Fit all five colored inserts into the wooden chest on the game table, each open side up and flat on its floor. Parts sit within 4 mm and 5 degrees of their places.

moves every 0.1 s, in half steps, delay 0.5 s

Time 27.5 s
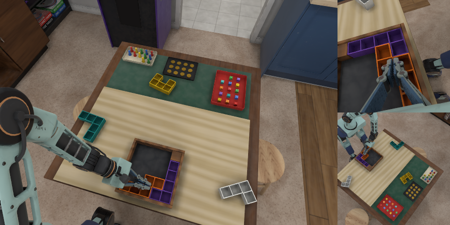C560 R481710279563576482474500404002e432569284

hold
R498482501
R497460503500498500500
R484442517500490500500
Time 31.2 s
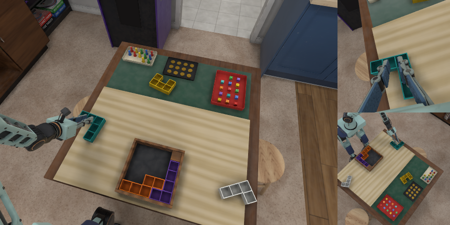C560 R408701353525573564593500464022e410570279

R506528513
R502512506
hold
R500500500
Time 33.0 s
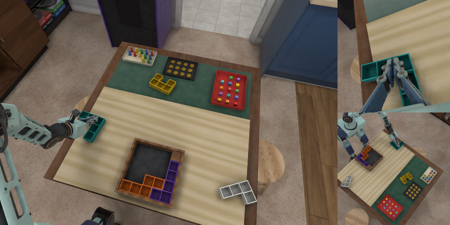C560 R411714359525573564593500464002e411581288

R574474452500536500500
R573488450498538501500
R575496449498538499500
R573500450499536498500
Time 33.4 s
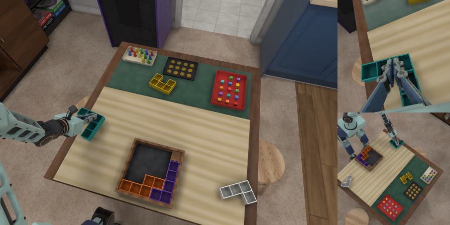C560 R414702356528573563591500458002e412571281

R575502449499536498500
R571500450500536500500
R573500450500536500500
R571500450498536501500
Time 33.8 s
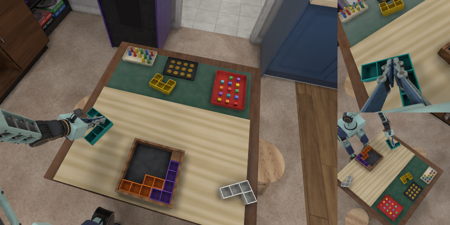C560 R429695346543573553578501437002e415564275

R573502450498536501500
R571502450500536500500
R572500448499536498500
R571500450499536498500
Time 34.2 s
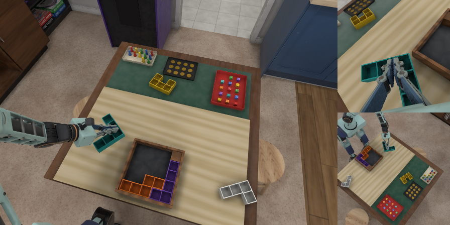C560 R445695335556573540558501418002e418563275

R571500450500536500500
R571500450500536500500
R571500450498536501500
R571500450498536501500
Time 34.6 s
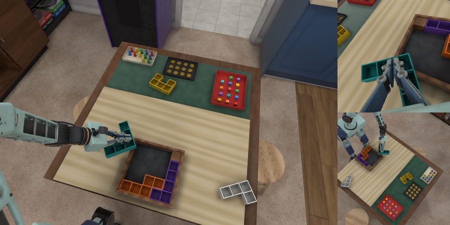C560 R461695324564573524534501406002e423562276

R570504448500534500500
R567508452500532500500
R552514462500526500500
R535518475500518500500
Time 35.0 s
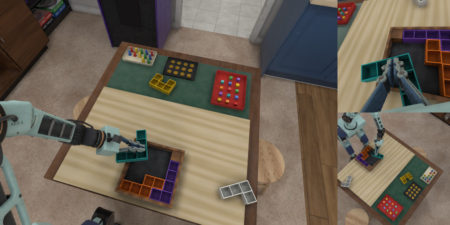C560 R477695313568573506507501400002e429562277

R517518487499510498500
R505512496
R500506500
hold
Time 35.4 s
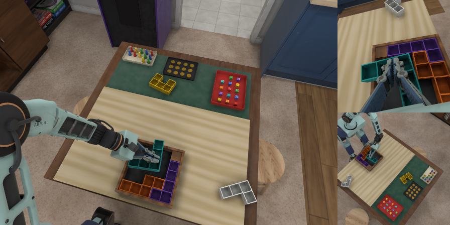C560 R492696302567573487482500402002e437563278

hold
hold
R498506501
R498512501
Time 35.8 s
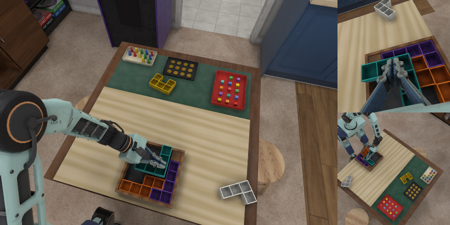C560 R496699298566572481472500404002e440567281

R500516500
R500516500501500502500
R500516500
R500516500
R499520498
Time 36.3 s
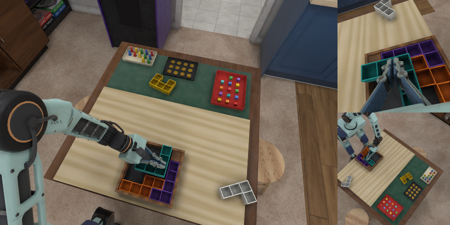C560 R496700298566573481473500404002e440567282

R501524498
R504524499500498500500
R504522499
R502516499
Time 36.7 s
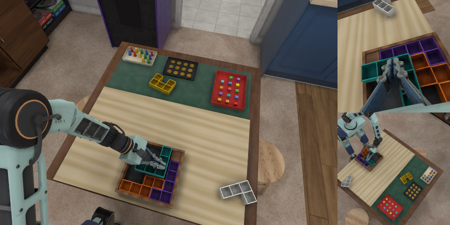C560 R496704298566573481473500404002e440570285

R500510500500500500516
R500504500
R500502500
hold
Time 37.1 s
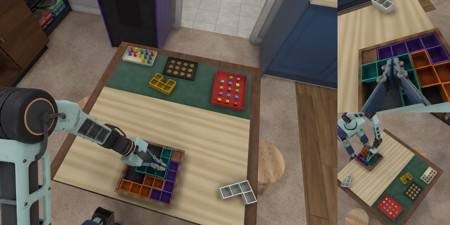C560 R497709298566573481473500404002e439573287

hold
hold
R500480500
R504458499
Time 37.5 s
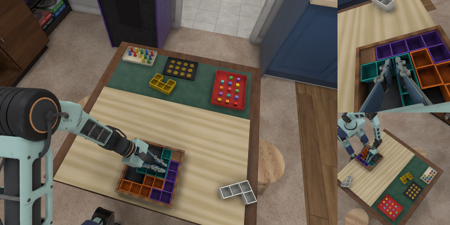C560 R497711298566573482473500404018e439576289

R524444491500496500500
R551442483500492500500
R574454476500488500500
R590474472499484498500
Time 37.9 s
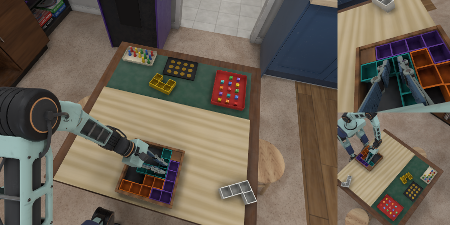C560 R497710298566573482474500404022e439574288

R597488470499482498500
R597496468499482498500
R597498468501482498500
R597500468501482498500
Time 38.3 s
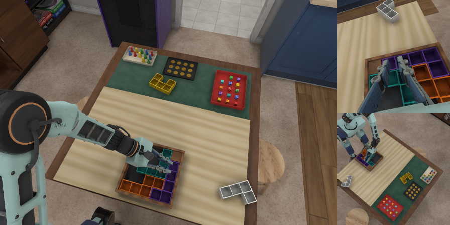C560 R507698295567573486479500402022e443565279

R599500467500482500500
R599500469500482500500
R597498470501482498500
R599498469501482498500
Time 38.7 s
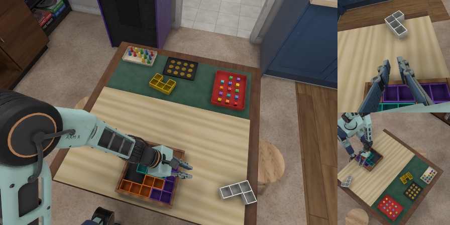C560 R528696288569572495492500400022e451564277

R599498469502482499500
R599500469502482499500e595506418
R594506471502482499500e598512405
R586510473501484498500e590518401
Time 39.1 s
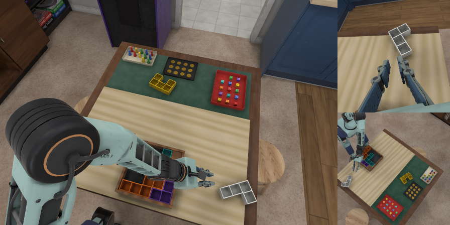C560 R547697282569573502504499400022e464565273

R563514482501488498500e569522422
R540516488502492499500e549522444
R518512497e527514469
R506504500
